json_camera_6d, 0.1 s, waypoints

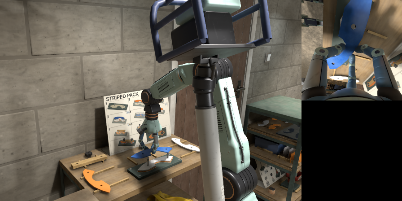R 0 224 1202, -2 96 26, -46 -24 85, 23, tips 0 -26 147, 14 9 144, -13 9 144. Base. Camera 1480, 2 -96 -27
{"arm": {"position": [0.000, 0.224, 1.202], "rotation": [-0.888, 0.103, -0.447, -0.459, -0.244, 0.855], "gripper": 0.023, "thumb": [0.000, -0.026, 0.147], "index": [0.014, 0.009, 0.144], "middle": [-0.013, 0.009, 0.144]}, "base": [0.000, 0.000, 0.000]}

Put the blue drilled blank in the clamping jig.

{"arm": {"position": [0.017, 0.226, 1.212], "rotation": [-0.786, 0.156, -0.599, -0.619, -0.218, 0.755], "gripper": 0.007, "thumb": [0.000, -0.009, 0.140], "index": [0.011, -0.002, 0.141], "middle": [-0.013, -0.002, 0.142]}, "base": [0.000, 0.000, 0.000]}
